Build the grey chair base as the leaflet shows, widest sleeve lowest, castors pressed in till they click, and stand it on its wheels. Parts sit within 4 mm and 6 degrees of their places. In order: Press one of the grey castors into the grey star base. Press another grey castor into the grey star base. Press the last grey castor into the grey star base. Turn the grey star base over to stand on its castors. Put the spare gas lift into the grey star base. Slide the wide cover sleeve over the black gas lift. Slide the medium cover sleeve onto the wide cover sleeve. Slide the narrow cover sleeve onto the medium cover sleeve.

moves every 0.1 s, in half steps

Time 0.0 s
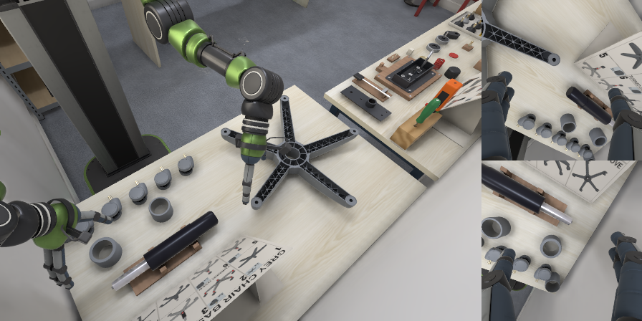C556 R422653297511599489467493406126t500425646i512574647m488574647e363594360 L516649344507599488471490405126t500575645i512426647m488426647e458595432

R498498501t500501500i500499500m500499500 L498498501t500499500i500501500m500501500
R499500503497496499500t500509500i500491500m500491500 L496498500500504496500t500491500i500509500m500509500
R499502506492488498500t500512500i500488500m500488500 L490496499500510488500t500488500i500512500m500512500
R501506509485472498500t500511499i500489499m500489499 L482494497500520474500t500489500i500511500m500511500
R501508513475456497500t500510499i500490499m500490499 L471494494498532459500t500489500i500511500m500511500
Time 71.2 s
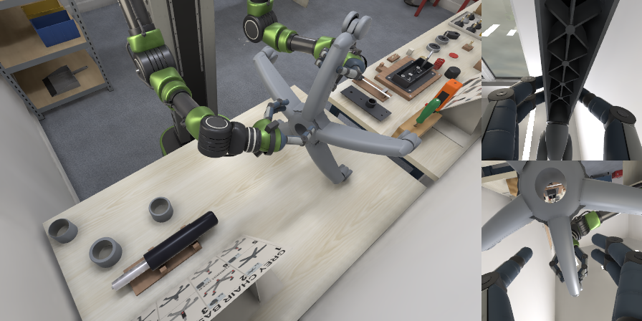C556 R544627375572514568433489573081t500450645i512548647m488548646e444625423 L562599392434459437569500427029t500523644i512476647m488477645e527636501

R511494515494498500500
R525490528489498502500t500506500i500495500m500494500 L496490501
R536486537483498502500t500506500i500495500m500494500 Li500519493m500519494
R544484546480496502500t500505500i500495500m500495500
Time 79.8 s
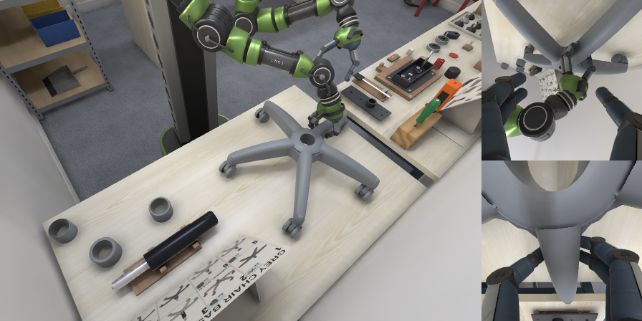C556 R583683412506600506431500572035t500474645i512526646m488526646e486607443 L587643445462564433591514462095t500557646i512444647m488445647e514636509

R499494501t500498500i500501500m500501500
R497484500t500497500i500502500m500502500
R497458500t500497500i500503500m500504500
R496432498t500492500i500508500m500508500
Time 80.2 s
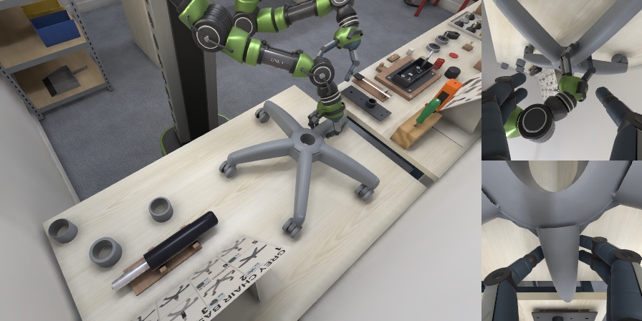C556 R584681412506600506431500572041t500471645i512529646m488529646e486608443 L587643445462564433591514462095t500557646i512444647m488445647e514636509

R486414494503506500500t500484500i500516500m500515500
R471410486507514499500t500478500i500522500m500521500
R447422467516530499500i500516500
R421442447523544498500i500509500
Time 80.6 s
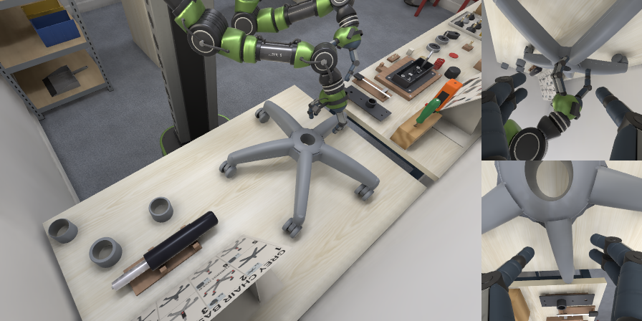C556 R580667410507599509436498577081t500450646i512549646m488548647e482612442 L587643445462564433591514462095t500557646i512444647m488445647e514636509

R398462431530558497500
R384476421534566496500
R376484418536570495500
R374488417536572495500
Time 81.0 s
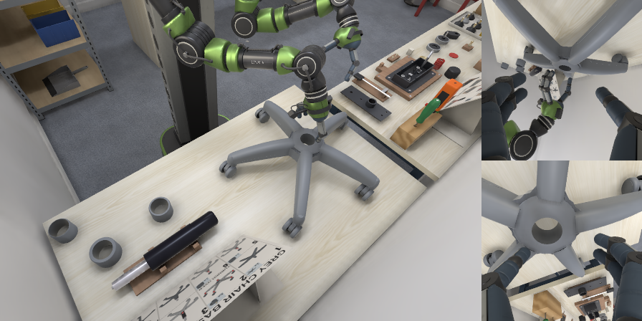C556 R563662398515596522465484592087t500447645i512552647m488551646e471618437 L587643445462564433591514462095t500557646i512444647m488445647e514636509

R373490418536572495500
R373492418534572493500
R373496418533574492500
R373498418532574493500
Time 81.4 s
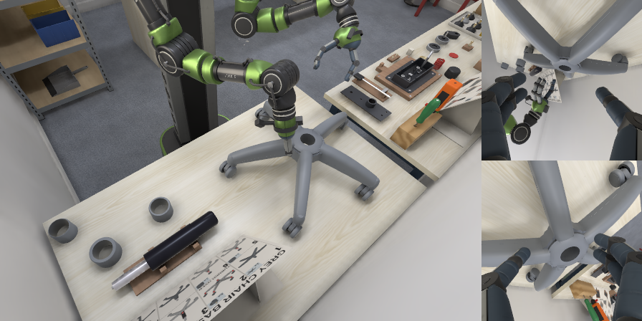C556 R544661385530590532503466594087t500447645i512552647m488552646e459624433 L587643445462564433591514462095t500557646i512444647m488445647e514636509

R373500418532574493500
R373504418532574493500
R371506419530574492500
R371510419529574493500
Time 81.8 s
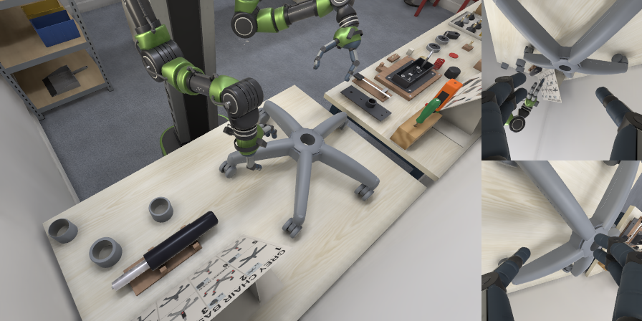C556 R524661371548582531538449577087t500447645i512552647m488552646e448627430 L587643445462564433591514462095t500557646i512444647m488445647e514636509

R373514421529574493500
R374516419529576493500
R373520421529576493500
R373522421527576492500
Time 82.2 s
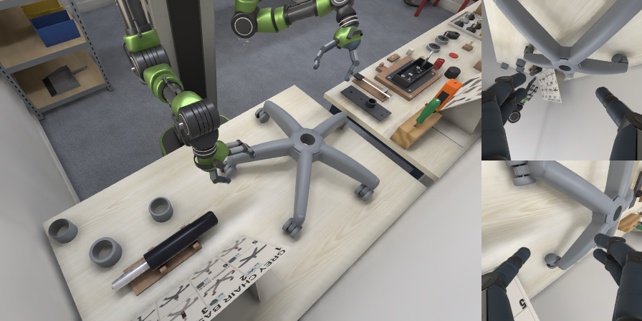C556 R506663359561576522560438551087t500447645i512552647m488552646e438629428 L587643445462564433591514462095t500557646i512444647m488445647e514636509

R373526421526576493500
R373528421527576494500 L499498501
R373532421529576493500
R373532421529576493500
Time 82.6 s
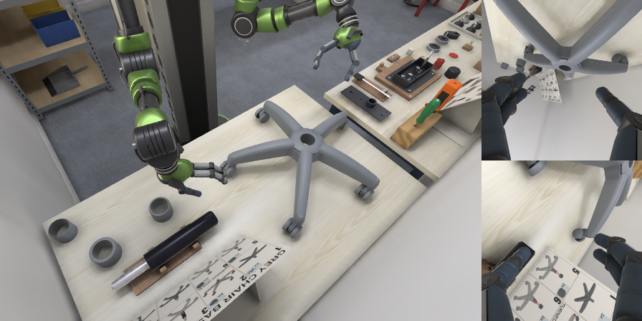C556 R483668344570571503571430506087t500447645i512552647m488552646e431629425 L587643445462564433591514462095t500557646i512444647m488445647e514636509

R371536419529576493500
R373536418527574494500
R375540421527574494500
R381542424526570493500
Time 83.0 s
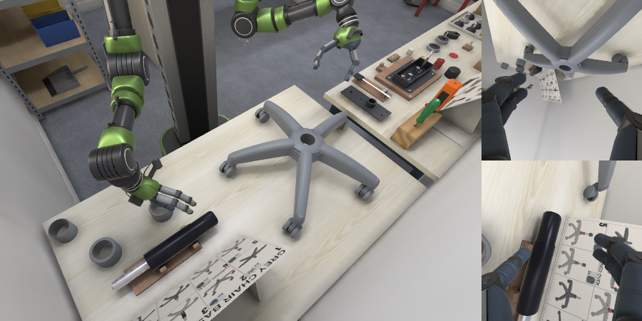C556 R463674330571569484562429466087t500447645i512552647m488552646e425627419 L587643445462564433591514462095t500557646i512444647m488445647e514636509

R399548438522560494500
R422550452516546497500
R453546472510528499500
R475538487506514500500
